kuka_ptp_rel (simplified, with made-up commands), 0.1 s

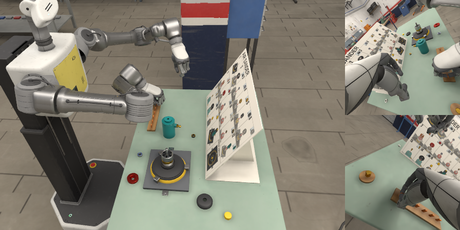R joints 84 13 -95 121 43 -98 127, 454 148 20, 0 0 -100, 100 4 0, 0, tips 19 43 122, 20 58 123, 7 47 74, -11 43 66. L joints 43 59 -21 126 83 -82 5, 571 219 173, 0 0 -100, -54 84 0, 14, tips 16 -29 122, 18 -72 124, 7 -47 80, -11 -43 72. Torso joints 717. Base. Camera 729 -917 910, -13 74 -66, 99 14 -4

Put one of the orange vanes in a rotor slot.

R: PTP_REL {A1 0.40, A2 0.35, A3 0.77, A4 0.61, A5 0.68, A6 -0.47, A7 -0.15}
R: SET_thumb({thumb_x -1.0, thumb_y 0.1, thumb_z -0.1})
R: SET_middle({middle_x 0.0, middle_y 0.0, middle_z -1.1})
R: SET_ring({ring_x 0.0, ring_y 1.0, ring_z -1.0})
L: GRIP(14.0)
